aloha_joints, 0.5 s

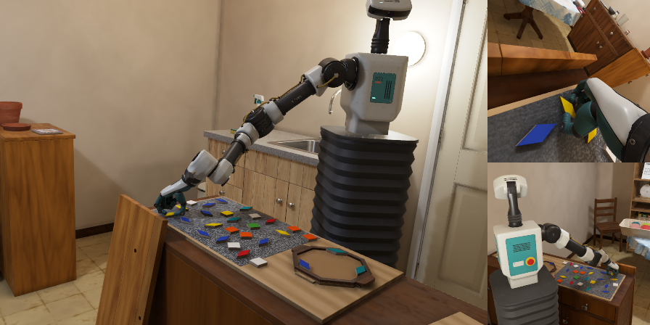R joints -10 52 56 19 -58 96, 197 -752 14, 0 0 -100, -23 -97 0, 14, tips 17 26 106, 18 67 108, 6 44 74, -10 40 66, -22 39 60. Torso joints 447. Base. Camera 1486 -641 496, -97 10 -21, 8 99 7
[-0.181, 0.908, 0.984, 0.334, -1.008, 1.683, 0.14, 0.017, 0.026, 0.106, 0.018, 0.067, 0.108, 0.006, 0.044, 0.074, -0.010, 0.040, 0.066, -0.022, 0.039, 0.060, 0.447, 0.000, 0.000, 0.000]

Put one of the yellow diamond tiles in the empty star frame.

[-0.169, 0.901, 0.972, 0.325, -1.003, 1.679, 0.11, 0.018, 0.028, 0.106, 0.019, 0.062, 0.107, 0.006, 0.043, 0.074, -0.010, 0.040, 0.065, -0.021, 0.039, 0.059, 0.447, 0.000, 0.000, 0.000]
